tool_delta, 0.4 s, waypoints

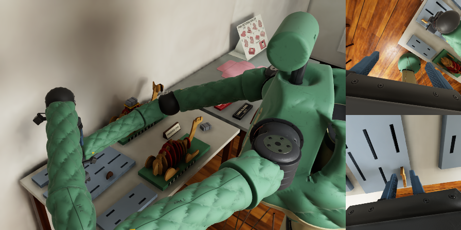R -372 1192 1024, 1 100 0, 81 -1 -58, 30. L -311 784 827, 0 100 0, 33 0 95, 110. Base. Camera 1296, 2 59 80, 100 -4 0

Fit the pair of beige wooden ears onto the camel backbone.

R485493512501500500500 L500500500 B500500500
